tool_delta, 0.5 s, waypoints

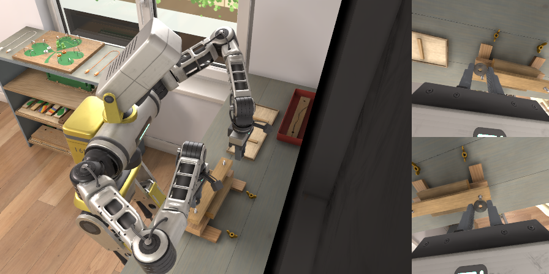R -33 948 703, 1 100 0, -43 0 -90, 29. L 120 954 906, 1 100 0, -43 0 -90, 29. Base. Camera 1115, 0 69 72, 100 0 0

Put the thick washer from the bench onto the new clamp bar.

R500500500500500500471 L450518494500499500490 B500500500
